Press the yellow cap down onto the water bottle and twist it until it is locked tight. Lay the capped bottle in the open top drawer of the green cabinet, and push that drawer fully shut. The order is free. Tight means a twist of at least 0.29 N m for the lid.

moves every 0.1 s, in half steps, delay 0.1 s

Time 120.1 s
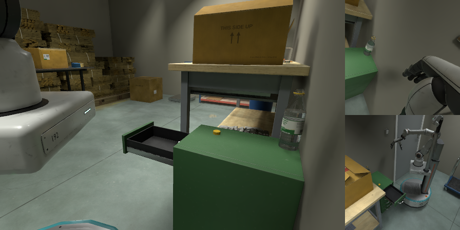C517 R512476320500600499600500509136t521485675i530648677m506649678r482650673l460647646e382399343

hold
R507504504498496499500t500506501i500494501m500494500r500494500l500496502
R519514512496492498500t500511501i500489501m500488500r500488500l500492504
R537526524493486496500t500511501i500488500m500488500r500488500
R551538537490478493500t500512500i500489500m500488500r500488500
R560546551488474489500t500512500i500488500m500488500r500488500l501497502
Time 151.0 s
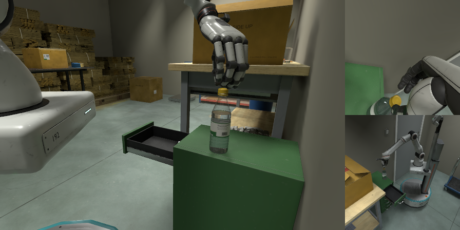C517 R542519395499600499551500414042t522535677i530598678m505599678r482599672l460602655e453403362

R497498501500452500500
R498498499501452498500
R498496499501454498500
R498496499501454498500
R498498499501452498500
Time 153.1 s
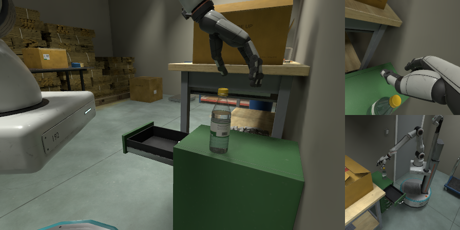C517 R542519396500600500600500502061t600601641i536681658m506685671r478658671l451635650e438394345

Rt483530476i501514486m500515487l496523483
Rt489511492m500510490r499510489l498511490
Rt495503499i500501498l499506493
R503504499500494500500r500505495
R506510501503486499500t501499500
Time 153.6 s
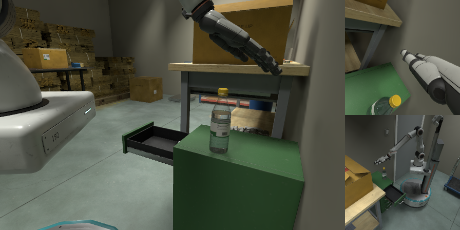C517 R542519396500600499600500503042t580647606i538703638m506718646r475705639l444673623e438394345

R510516503505478496500t502500499l500501499
R509518505505472494500t499501499
R507518504505470494500t498501500
R507518504508470493500
R504516505508470493500
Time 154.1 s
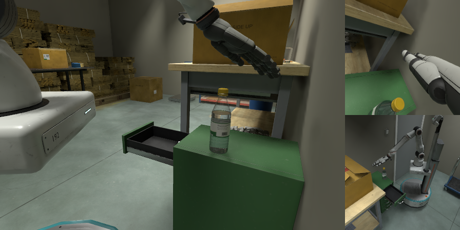C517 R544524397503600503596496526042t579648605i538704637m506718645r475706638l444674621e441394344

R503514504508470493500
R504512506509470491500
R502514505509472491500
R501512507509472491500
R499512506508472493500
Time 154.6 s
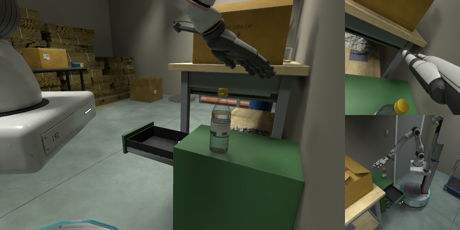C517 R545529400509599512584486552042t579648605i538704637m506718645r475706638l444674621e446396344

R499514506508472493500
R498516508509472491500
R498516508509472491500
R497516505509472491500
R495516504509472491500
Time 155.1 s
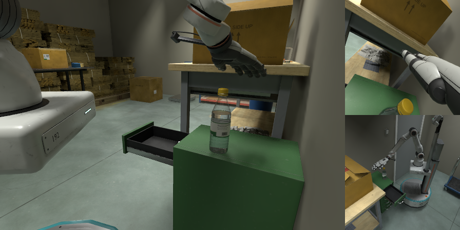C517 R545533403512597522565475571042t579648605i538704637m506718645r475706638l444674621e455399343

R495518504511472492500
R495522504511472492500
R492524503508470493500
R491526500508472493500
R489528499510472494500
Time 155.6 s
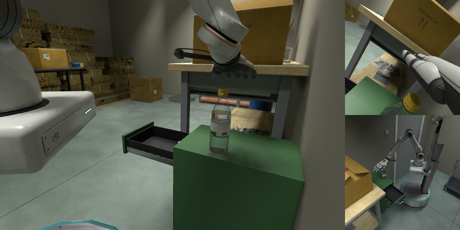C517 R544538405512593533541465584042t579648605i538704637m506718645r475706638l444674621e466405342

R487530495512472495500
R486532493510472494500
R486530493509476496500
R486524493508480497500
R490512493505488498500
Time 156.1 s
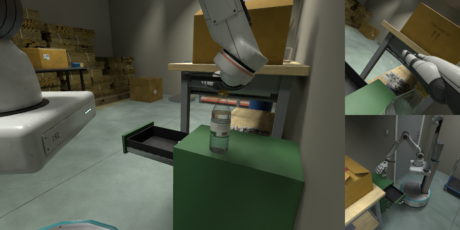C517 R540547405508589544517455588042t579648605i538704637m506718645r475706638l444674621e479415340

hold
R498498499
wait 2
R499502502
R500508504
R499514502
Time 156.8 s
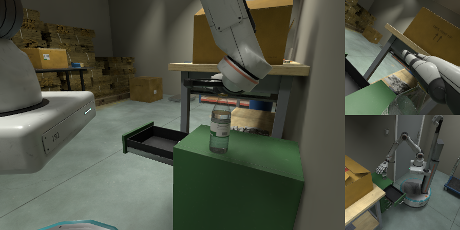C517 R539548404506589546514453587042t579648605i538704637m506718645r475706638l444674621e482418339

R498516499
R498516499
R496520498504500502500
R494524499505500503500
R494530499505500503500
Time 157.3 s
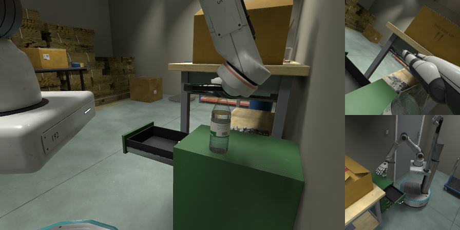C517 R540551405507588546513453587042t579648605i538704637m506718645r475706638l444674621e484420340

R494534499507500504500
R492538498509500505500
R491538500
hold
hold
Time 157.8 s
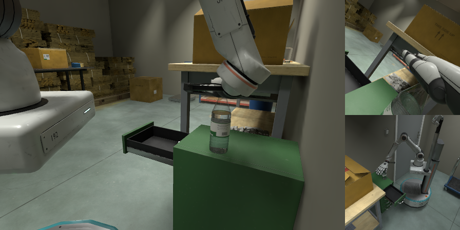C517 R540551405507589545514455588042t579648605i538704637m506718645r475706638l444674621e484420340

R495540502513506505500
R495542502513514505500
R497542501514524503500
R499544502514530503500
R500548500514534503500
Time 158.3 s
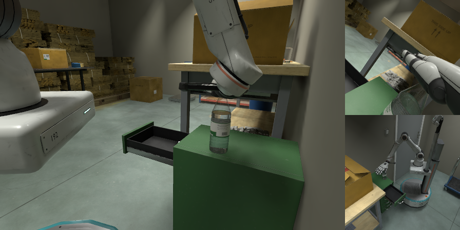C517 R541551405512589544522454586042t579648605i538704637m506718645r475706638l444674621e482418340

R501550498514536503500
R501550498513536502500
R501552498513534500500
R501552498513534500500
R500552496513534500500
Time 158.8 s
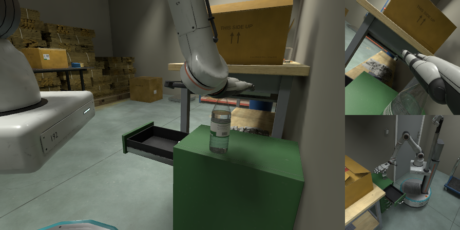C517 R544551404525589538548454574042t579648605i538704637m506718645r475706638l444674621e477414344

R501554494513536497500
R501554494513536497500
R500556491510536498500
R499556488508536497500
R499558488508536497500
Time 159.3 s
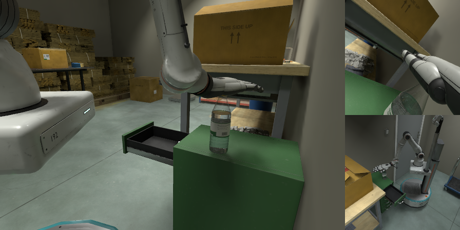C517 R547551403537588530569453555042t579648605i538704637m506718645r475706638l444674621e473412351

R498558486506538496500
R499558484506538496500
R499560484506538496500
R497560483505540496500
R498560481502540496500
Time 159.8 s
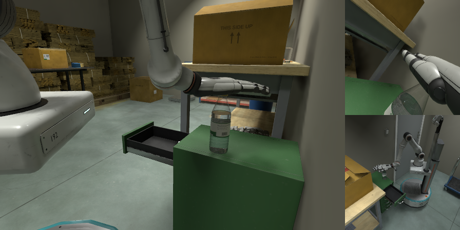C517 R549551401545588518582452531042t579648605i538704637m506718645r475706638l444674621e469412360

R497560480502540496500
R497558480503540495500
R498558481502538492500
R499558479500538491500
R497556479498538490500
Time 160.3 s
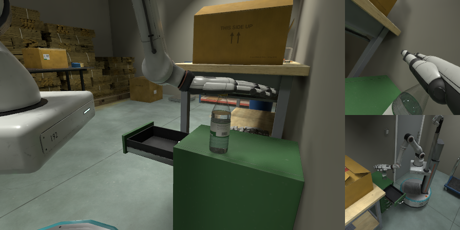C517 R550551398547588503588453503042t579648606i538704637m506718645r475706638l444674621e464413369

R497556479498540490500
R497556479498542490500
R499556479497542489500
R503502499500500500500
hold
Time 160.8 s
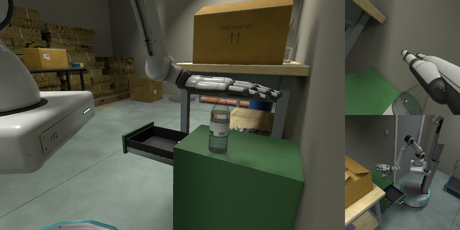C517 R550551395545588488585453476042t579648606i538704637m506718645r475706638l444674621e462416376

hold
hold
hold
R499506497
R499512497498502495500
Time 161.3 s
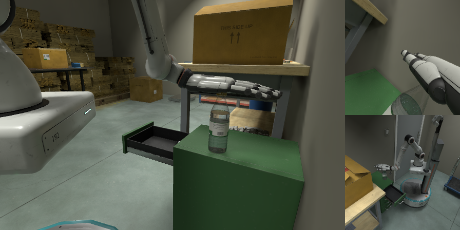C517 R551551396545589491587454482042t579648606i538704637m506718645r475706639l444674621e461414374

R498520495499504493500
R496526494498504495500
R495532493498504495500
R493538492498506495500
R494542490498508495500
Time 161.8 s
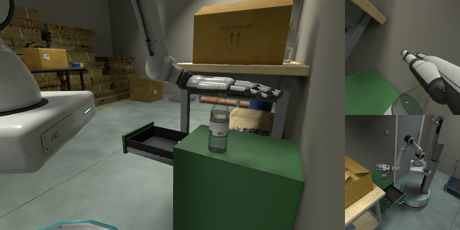C517 R551551396547588490586452480042t579648606i538704637m506718645r475706639l444674621e462415375

R495542488497510492500
R495544488497514492500
R496544487497520492500
R495544484497524489500
R497544483497526489500
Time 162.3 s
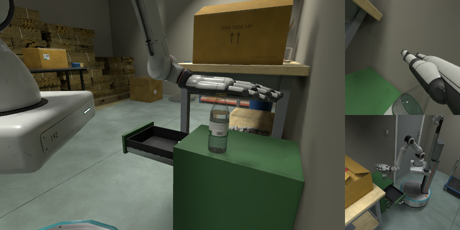C517 R550551395544589487584454472042t579648606i538704637m506718645r475706639l444674621e462416376

R496544482496528491500
R497544485496530491500
R497544485494530490500
R497544483493530492500
R496544482495528493500
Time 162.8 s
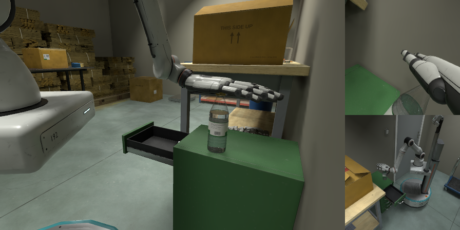C517 R550551393541588477576453456042t579648606i538704637m506718645r475706639l444674621e462419381

R495544484495524493500
R497544485495518493500
hold
hold
R497536489496506495500
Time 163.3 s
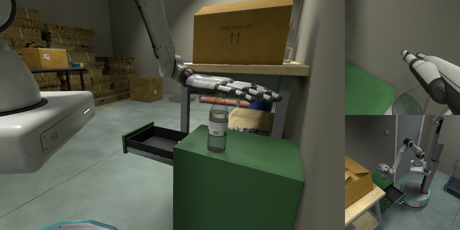C517 R549551392538588471569452446042t579648606i538704637m506718645r475706639l444674621e463422383

R498528490497506496500
R501518494
R500508496497504496500
R499496497499502497500
R501484498
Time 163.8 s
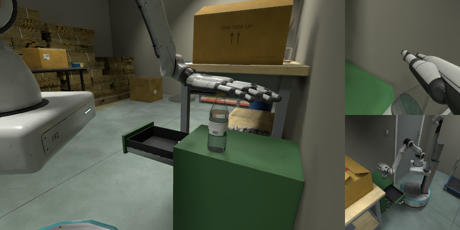C517 R549551392536589471569454445042t579648606i538704637m506718645r475706639l444674621e463422383

R498472499503502495500
R491468500507504490500
R480480499514506482500
R472494497520508474500
R469502495524508474500
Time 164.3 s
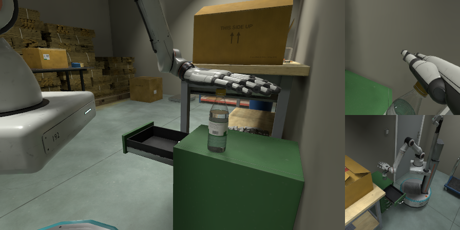C517 R548545392542587475564452440042t579648606i538704637m506718645r475706639l444674621e460418381

R471500496526508475500
R471498496526506475500
R471498496526506475500
R469498495526506475500
R470498494528504476500
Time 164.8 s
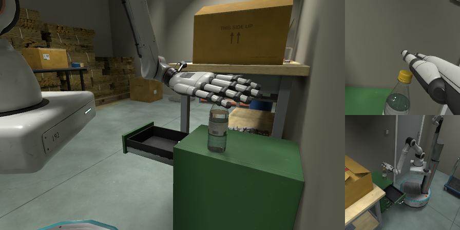C517 R541544392561578492548455425042t579648606i538704637m506718645r475706639l444674621e456417383

R471500494528504476500
R471502494530506477500
R471506496530506477500
R471510496528504476500
R471516494527504478500
